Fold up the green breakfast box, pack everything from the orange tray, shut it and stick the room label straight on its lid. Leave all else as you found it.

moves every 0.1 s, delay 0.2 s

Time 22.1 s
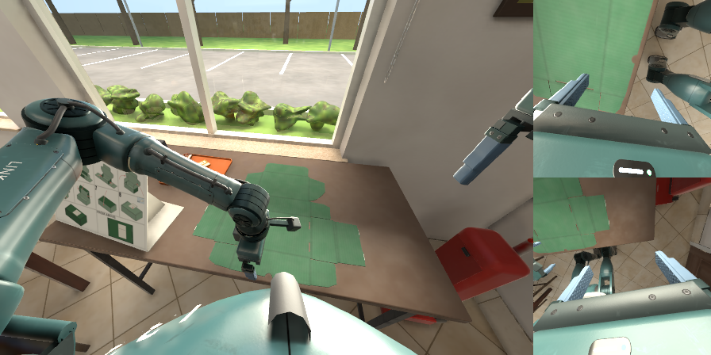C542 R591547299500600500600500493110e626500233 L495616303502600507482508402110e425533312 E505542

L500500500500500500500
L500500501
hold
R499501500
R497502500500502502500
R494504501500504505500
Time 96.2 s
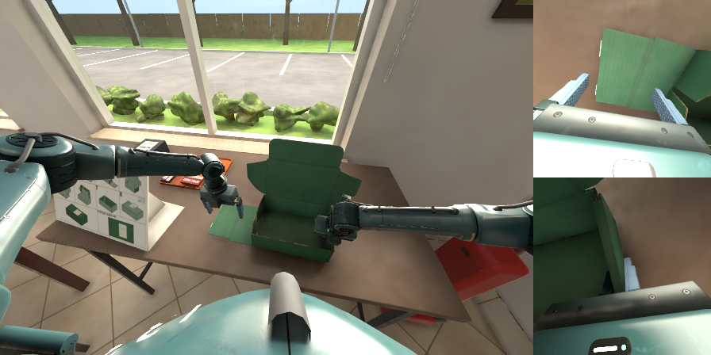C542 R552639329507594533598501478010e611557284 L464633347505600499597495478110e409544307 E505542

L502513502
L501507502
hold
hold
R504519500503500499490 L504504501
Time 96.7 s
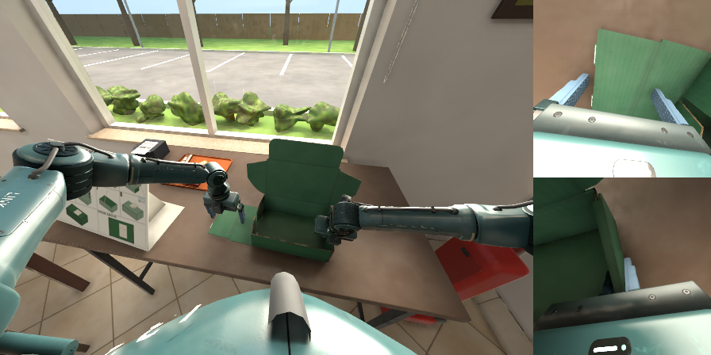C542 R552640330507594533598501478010e611557284 L465640348505600499597495477110e412548308 E505542

L507503500
R503519499 L511503499
L512502498499501498500
L510502499
hold
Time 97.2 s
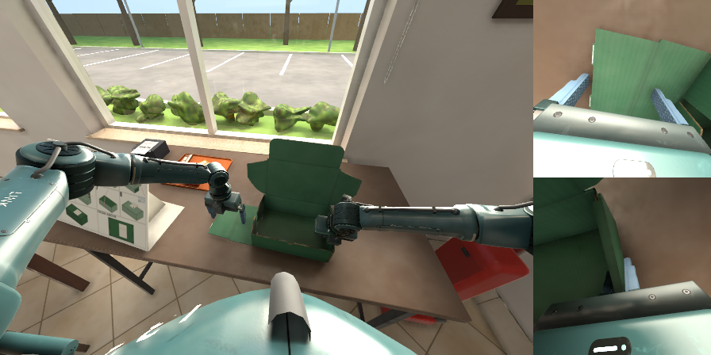C542 R552639329506594533598501478009e612557284 L466640348504600500597496477110e413548308 E505542

hold
L506500500500501501500
L506498500501501504500
L507496499502500508500
L507495499503500512500
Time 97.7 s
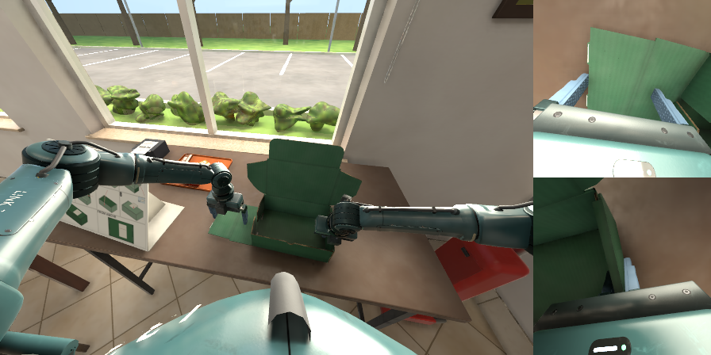C542 R552639329507594532598501478009e612557284 L467640347499600500597501477110e415548309 E505542

L508495499503501515500e527490510
L509495499503501514500e530491510
L509496498502501510500
L510496498501501506500
L510495498
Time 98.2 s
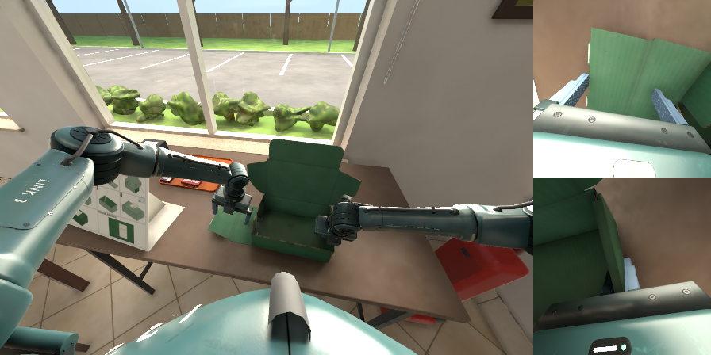C542 R552640329507594532598501478009e612557284 L468636347477597506595524478110e424544313 E505542

L511493498
L512493498
L513494498
L513494498
L513495498
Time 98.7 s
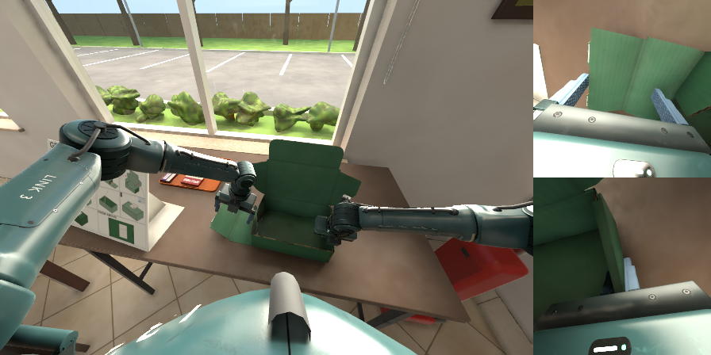C542 R552640329507594532598501478009e612557284 L471633347472596507593529478110e429542314 E505542

L510498498
hold
hold
hold
R504518499 L498509501
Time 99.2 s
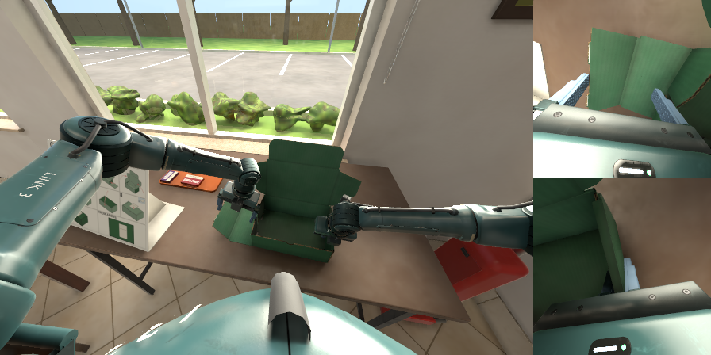C542 R552640329507594532598501478009e611557284 L473630346472596507593529478110e430540314 E505542

R505517499 L491515503
L487519504499500499500
L487518504
L488517504499500499500
L488516504499500497500
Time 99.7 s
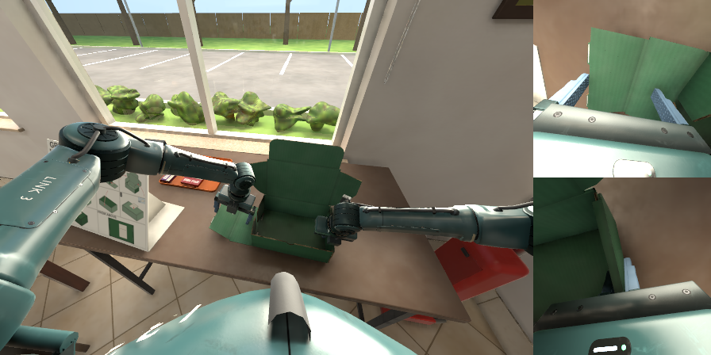C542 R552640329506594533598501478009e612557284 L468636347473596507593528477110e427544313 E505542

L488514504498500493500
L489510503496500489500
L491505503496500487500e475503491
L495500502496500486500e476502490
L500495502496500484500e478503490
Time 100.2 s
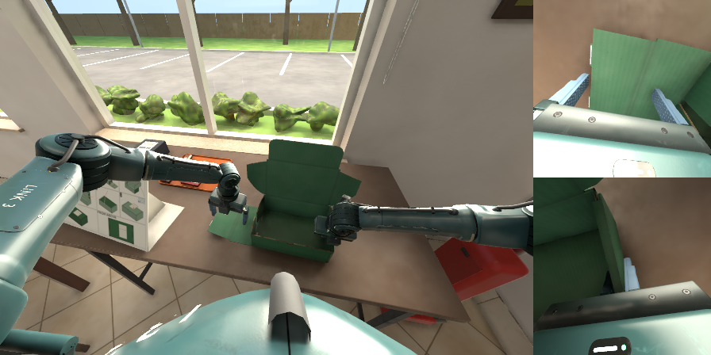C542 R552640329507594532598501478009e611557284 L466639347490600502597510476110e419546310 E505542

L500495502496499483500
L499496501496499483500
L499496501495500483500
L500495502495500482500
L500495502496500483500
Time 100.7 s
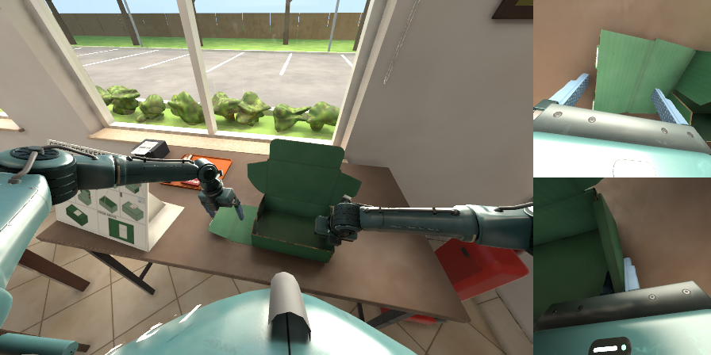C542 R552640329506594533598501478009e612557284 L465636348521598495595478477110e406549304 E505542

L500497502498500490500
L500499501499500496500
hold
hold
hold
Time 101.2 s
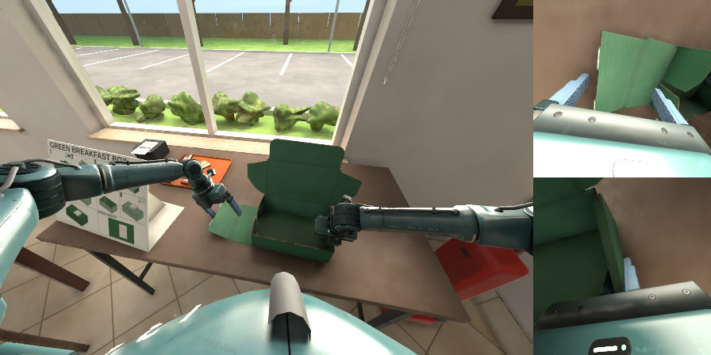C542 R552640329506594533598501478009e612557284 L464634348540591490589459478110e400553299 E505542

hold
L507499500499500497500
L513495499498500493500
L513491498498499494500
L510488498499499496500
L512492498499500497500
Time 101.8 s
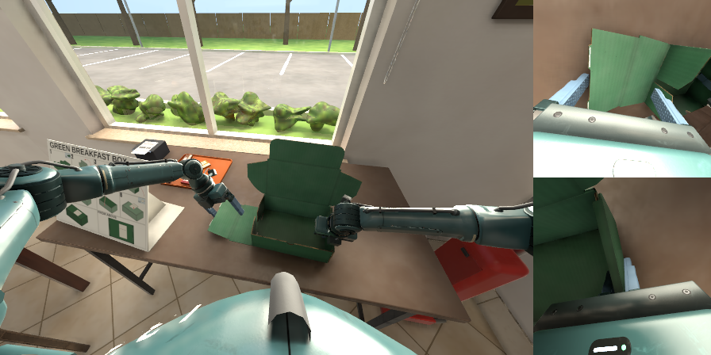C542 R552640329506594533598501478009e612557284 L468633347545588489586453479110e400554299 E505542

L514499498
L516504497e507501505
L517507496e508500506
L521508495501500503500
L521509494501500506500
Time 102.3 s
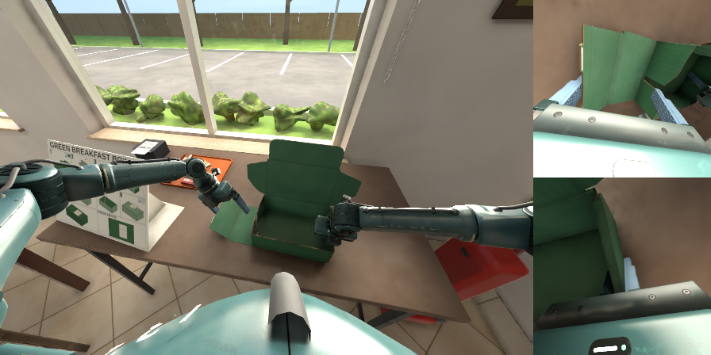C542 R552640329506594532598501478009e612557284 L474630346548587489585451480110e401554300 E505542

L517503495499500499500
L509497497497501490500
L504490500496501484500
L504482502496500482500
L506475502496500486500
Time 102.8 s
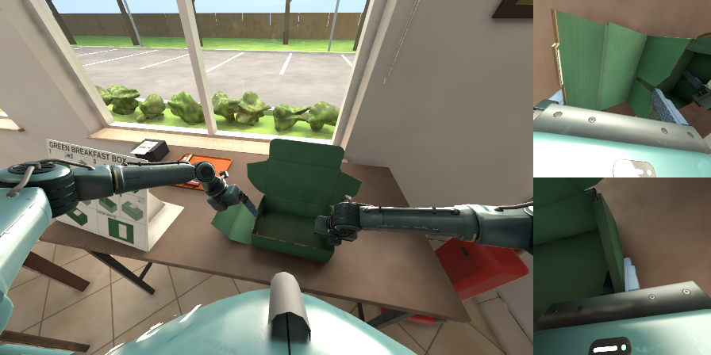C542 R552640329506594533598501478009e612557284 L481630343553584487582446480110e404555302 E505542

L509472501497500491500
L513472499e498488502
L517474498500500500500
L521477497501500502500
L524480496500500502500
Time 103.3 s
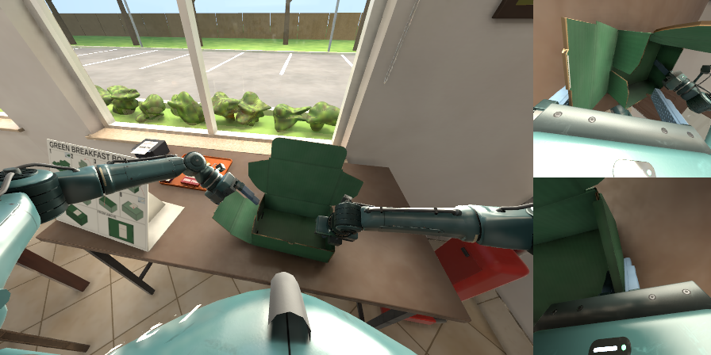C542 R552640329505594533598502478009e612557283 L485617343567573484571431483110e400556298 E505542

L526483495
L528487494
L530492494500500499500
L531497494500500498500
L531502494499500497500e516500509
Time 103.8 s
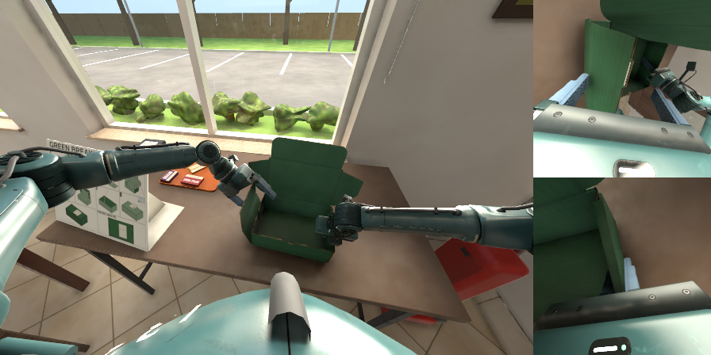C542 R552640329505594533598502478009e612557283 L498607340565574484572433483110e404550303 E505542

L529506494499500497500e516503508
L522508496499500497500
L515509496
L499503499498501496500
L482497503
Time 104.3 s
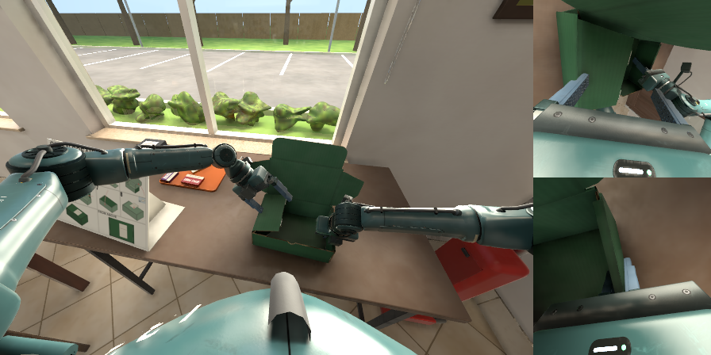C542 R553640329507594532597501477009e612557283 L509608338566574485572433483110e411550307 E505542

L466498508
L455502512
L455509512e477503484
L457517512e482505486
L463528510e490511490
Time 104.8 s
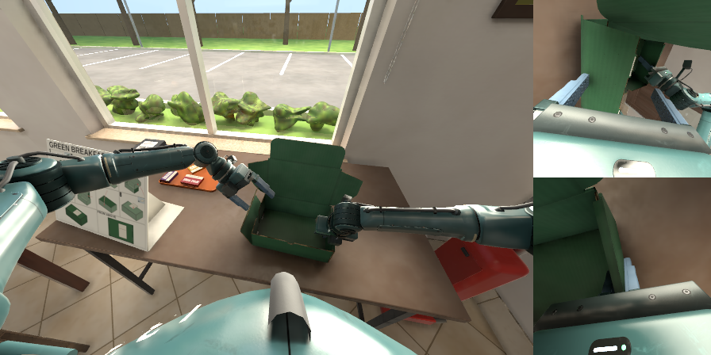C542 R553640329506594532597501478009e612557284 L493608341568571484569430483110e403552302 E505542

L472536509e496517492
L486540505e504518498
L499538502500500500500e508518500
L513523498500500499500e510511504
L520508496499500497500
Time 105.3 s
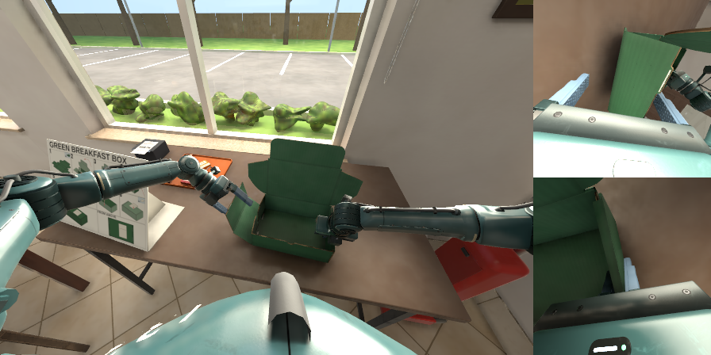C542 R553640329507594532597501478009e612557284 L479624344569571483569429483110e399558297 E505542

L518491497498500492500
L511479499496499486500
L509475500495499482500
L511477499495500481500
L515479498496500482500
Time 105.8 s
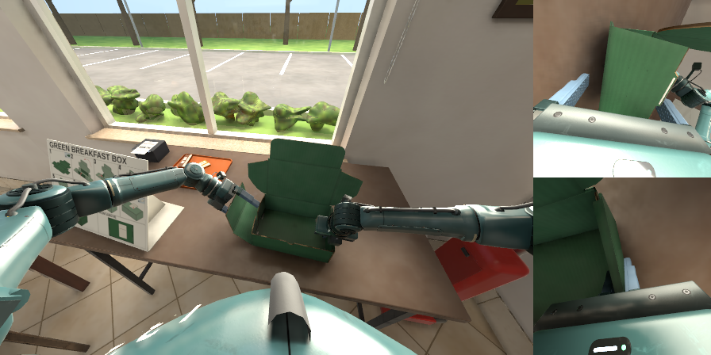C542 R553640329506594532598501478009e612557284 L486621343579558481557419487110e401563297 E505542

L518481497496500483500e506520495
L521487496496500487500e509522495
L521493496497500491500e510520496
L514496498e507512498
L506499500e503505499
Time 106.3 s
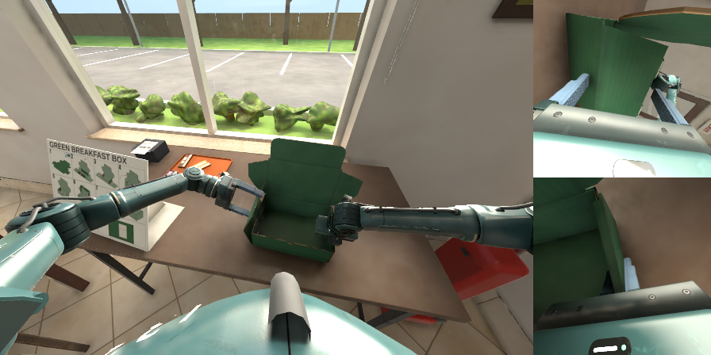C542 R553640329506594532598501478009e612557283 L495612340592532478531405493110e403572294 E505542

L502501501500500499500e501501500
hold
hold
L500504502500500501460
L500507502500500502460
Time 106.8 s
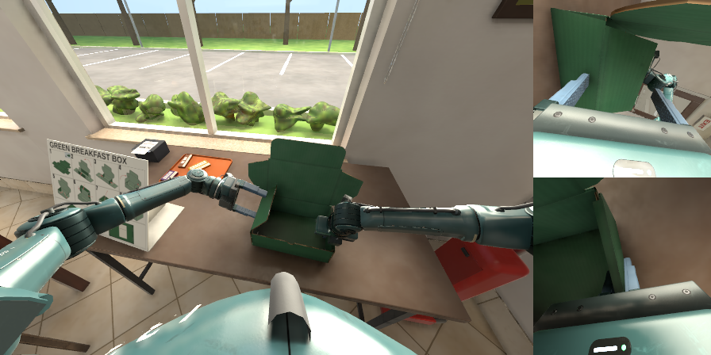C542 R553640329506594532598501478009e612557283 L497611340593529478528404493110e404575293 E505542

L500510502501500504460
L501512501501500506462
L501513501502500510500
L501513501503500513500
L502511501504500518500
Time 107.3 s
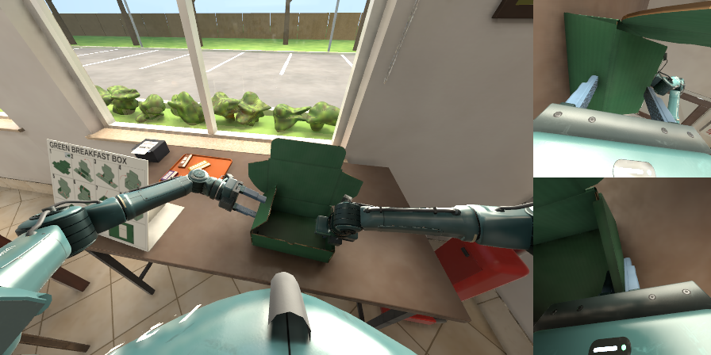C542 R553640329506594532598501478009e612557283 L497615340590537478536407492077e405575293 E505542

L504511500505500523500
L504511500507500524500
L503513500509500524500e506470516
R503517500503500499500 L503515499511499523500
L503517499513498522500
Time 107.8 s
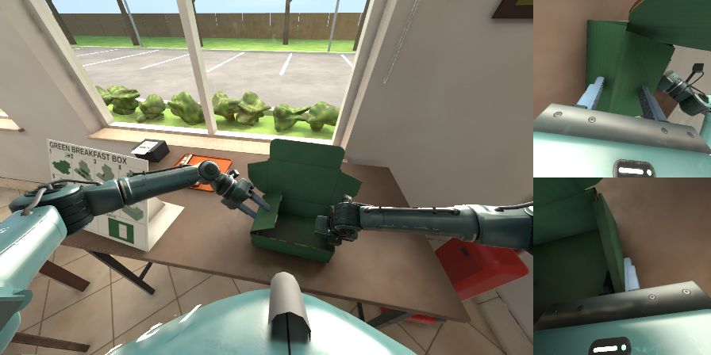C542 R553640329507594532598501478009e612557284 L498621340571569484567427483062e405565299 E505542

L504519501515498521500
L504520505516497520500
L505520508517496519500
L504520510516496518500
L503513508510497511500
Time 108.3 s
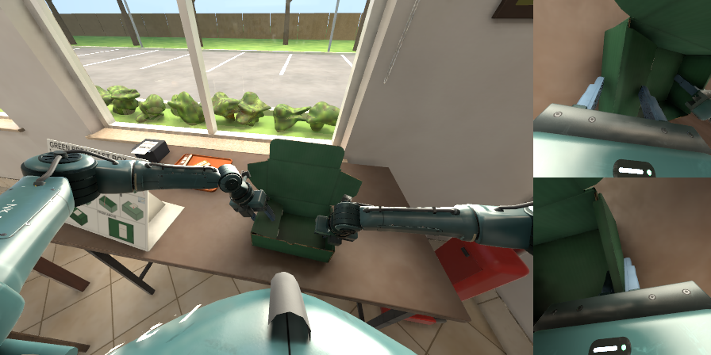C542 R553640329507594532598501478009e612557284 L500630341536592512591468472062e415552308 E505542

L501506504504499504500
L500502502
hold
L500502502501499501460
L497506505506498504460
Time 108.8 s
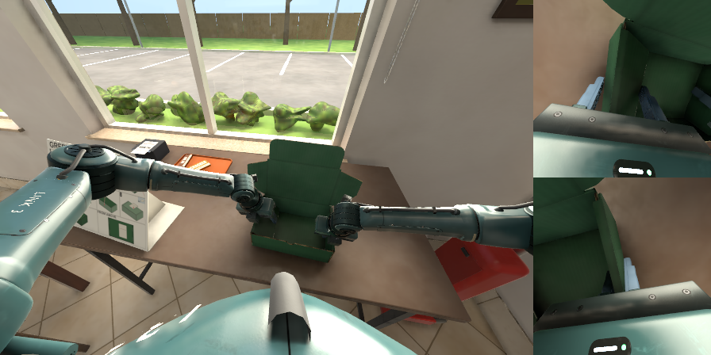C542 R553640329507594532598501478009e612557284 L500633342527594521594480471062e420551310 E505542

L493510509510497507460
L492510509508497508460
L492509508505497509460e512498504
L493507506502497508500
L491507506501497507500
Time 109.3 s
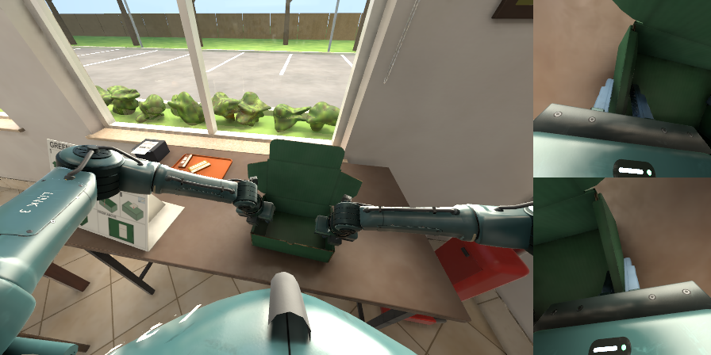C542 R553640329507594532598501478009e612557284 L498635345517593532596492474029e422552311 E505542

L492507505501498505500
hold
L492508506501499504500
hold
hold
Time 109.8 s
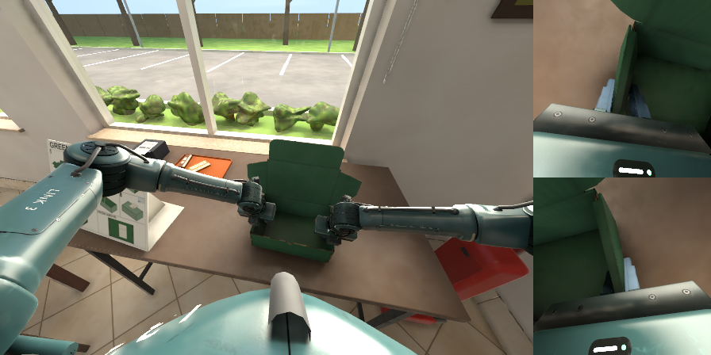C542 R552640329507594532598501478009e611557284 L497635345512593534597496476027e425551312 E505542

hold
hold
L491508506
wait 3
L491505506
L491502506
L491500506
L493498505
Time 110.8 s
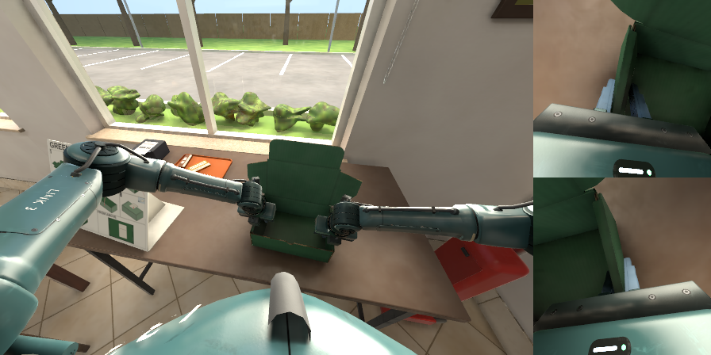C542 R552640329507594532598501478009e611557284 L497635345512593534597497476026e425551312 E505542

hold
hold
hold
hold
L499504503500500501497
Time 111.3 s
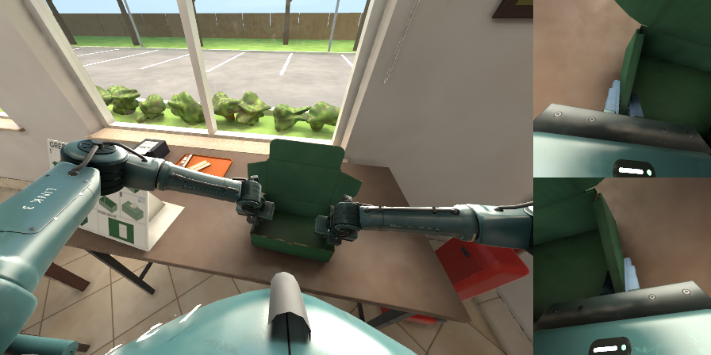C542 R552640329506594532597501478009e612557284 L495634345509593534597499477010e424550312 E505542

L499508503
L499510503
L498514503
L498517503500500500508
L498519503
